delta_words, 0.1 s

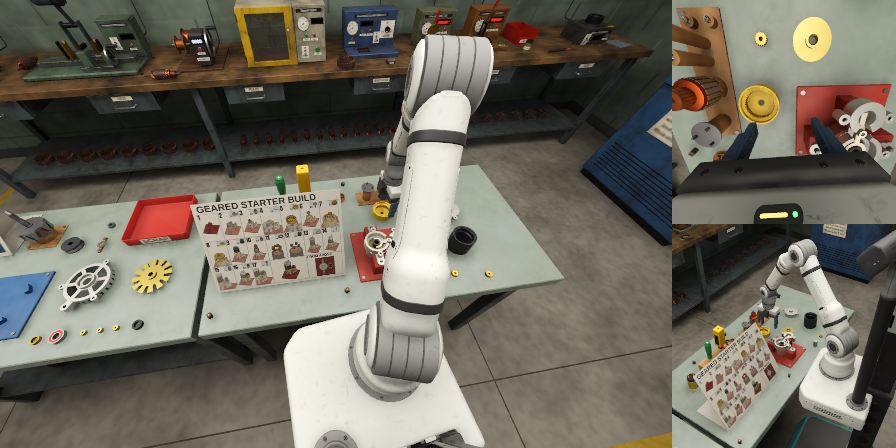R 183 670 588, 0 100 -1, 22 -1 -98, 76. Base. Head -15 53. Camera 782, 0 80 60, 100 0 0

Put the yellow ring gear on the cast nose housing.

R right 2 down 19 away 40 ccw 1 open 22 B500500500 E500500
